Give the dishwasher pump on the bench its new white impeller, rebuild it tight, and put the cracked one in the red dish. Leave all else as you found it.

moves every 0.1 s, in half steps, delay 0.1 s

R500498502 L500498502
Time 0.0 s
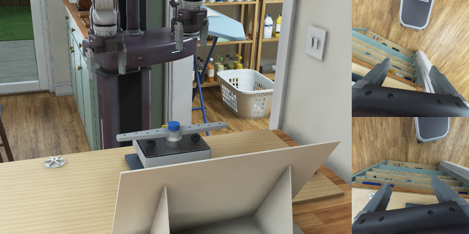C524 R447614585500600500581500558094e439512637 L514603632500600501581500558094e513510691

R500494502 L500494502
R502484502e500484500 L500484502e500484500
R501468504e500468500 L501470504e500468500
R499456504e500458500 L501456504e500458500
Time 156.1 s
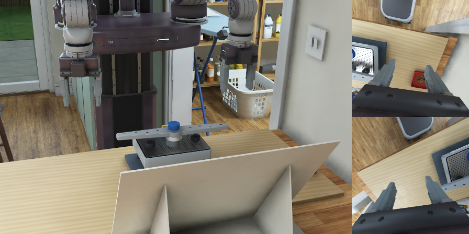C524 R440612520500600499600500507070e432496557 L544613555500600500595500531070e530496588

hold
hold
hold
hold
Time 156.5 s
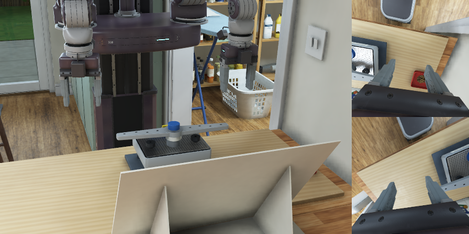C524 R440612520500600499600500507070e432496557 L544613555500600500595500531070e530496588

done
